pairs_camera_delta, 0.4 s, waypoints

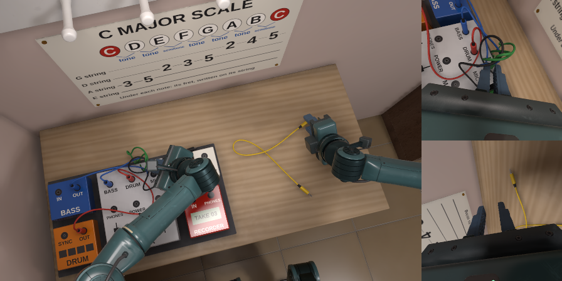R 265 -45 952, -16 -46 87, 29 82 49, 26. L -151 68 937, -64 -4 77, 34 -91 24, 8. Base. Camera 1039, -1 -27 -96

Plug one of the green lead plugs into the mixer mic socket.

R: position x=+0 y=+0 z=+0 | L: position x=+2 y=+15 z=+6 grip=-8
